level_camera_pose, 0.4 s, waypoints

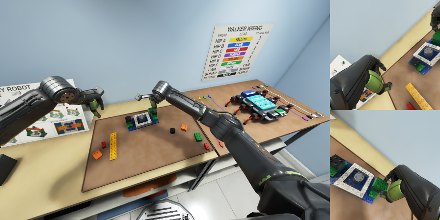R -68 456 498, -2 100 1, -35 -1 94, 14, tips 15 27 124, 15 67 125, 7 45 63, -10 43 56, -22 42 51. L -322 381 395, 0 100 1, 13 0 -99, 25, tips 15 -19 124, 15 -74 125, 6 -44 74, -10 -40 66, -21 -39 60. Base. Camera 546, 0 68 73, 100 0 0
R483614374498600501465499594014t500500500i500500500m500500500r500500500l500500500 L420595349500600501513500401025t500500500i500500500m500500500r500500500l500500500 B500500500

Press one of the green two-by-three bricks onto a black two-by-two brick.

R483617374499600501465499594000t502521493i504478493r500499501 L419595349500600500514500401025m500500499
